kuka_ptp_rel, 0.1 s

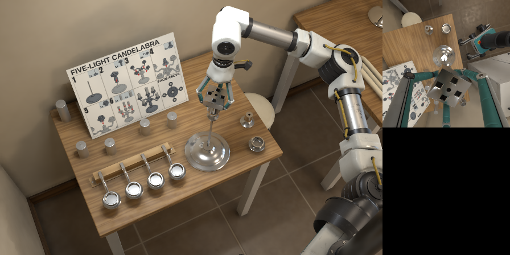R joints 99 48 -80 85 -83 105 104, 554 -219 342, -3 6 -100, -42 91 6, 26, tips 0 -17 198, 17 10 199, -19 11 199. Torso joints 363. Base. Camera 100 443 1552, 32 -39 -86, -73 -69 4

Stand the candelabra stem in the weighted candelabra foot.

PTP_REL {A1 -0.24, A2 0.08, A3 -0.07, A4 0.20, A5 -0.11, A6 -0.27, A7 0.06}
GRIP(10.9)
